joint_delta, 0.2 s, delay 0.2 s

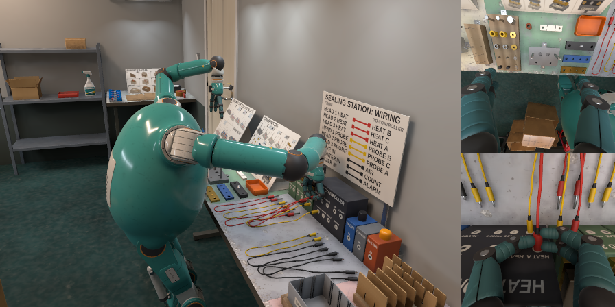R joints 82 51 -66 84 83 -88 -43, 537 -188 95, 2 -1 -100, -5 100 -1, 6, tips 0 -13 129, 12 11 130, -12 11 130. L joints 94 109 -53 124 -59 103 -46, 298 360 338, 0 0 -100, 0 -100 0, 126, tips 0 75 145, 12 -74 147, -12 -74 147. Torso joints 469. Base. Camera -163 -1268 733, 29 89 -34, 95 -31 1

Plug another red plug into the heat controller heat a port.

R498502502504500498501502t500498500i500502500m500502500 L499499499499499500500500 B500500500
